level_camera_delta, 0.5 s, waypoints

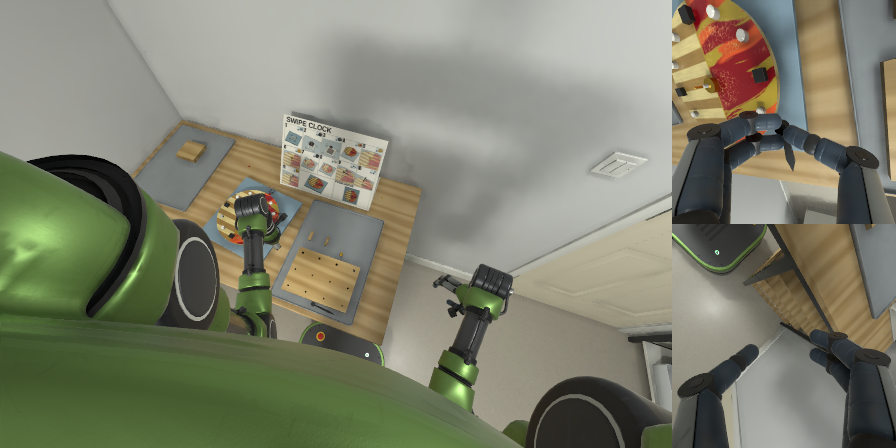R 357 850 183, -25 91 35, -52 -42 74, 56, tips 0 -37 145, 12 36 147, -12 36 147. L -253 858 387, -28 92 26, 67 38 -64, 0, tips 0 8 129, 12 -11 132, -12 -6 131. Base. Camera 1803, 0 89 46, 100 0 0

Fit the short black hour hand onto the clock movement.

R500500500500500500501t500500500i500500500 L447489562502400506500t500499500i500506497m500501500 B500500500
